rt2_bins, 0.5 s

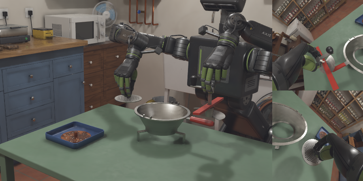R 469 -148 134, -1 0 -100, 96 27 -1, 3, tips 15 36 124, 24 53 125, 6 55 125, -10 42 56, -22 41 51. L 466 229 234, 1 -3 -100, -99 -17 0, 15, tips 15 -31 124, 24 -61 126, 6 -62 126, -10 -43 56, -22 -42 51. Base. Camera 1407 837 531, -68 -68 -27, -71 70 2

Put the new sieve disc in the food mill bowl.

0 125 213 146 128 128 143 255 128 128 128 128 128 128 128 128 128 128 128 128 128 128 128 128 129 128 128 128 128 254 128 128 129 128 128 128 128 128 128 128 128 128 128 128 128 128 128 128
